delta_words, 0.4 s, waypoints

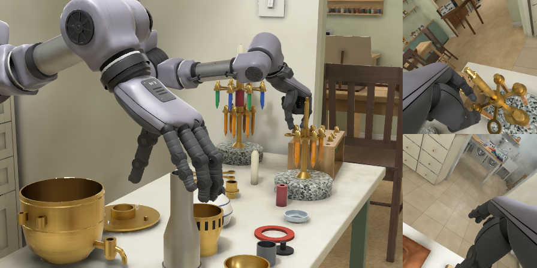R -33 235 771, 0 100 0, 88 0 -47, 96, tips 15 -12 123, 26 105 124, 5 106 125, -16 106 122, -40 102 103. L 252 331 1608, 0 100 0, -83 0 -56, 8, tips 15 -30 124, 22 -62 126, 5 -44 72, -11 -40 63, -27 -38 57. Base. Camera 506, 0 22 98, 100 -1 0

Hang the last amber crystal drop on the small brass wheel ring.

R up 1 L right 10 up 20 away 40 tipaway 0 open 5t500503500i501496500m500500502r500501502l500501501 B500500500
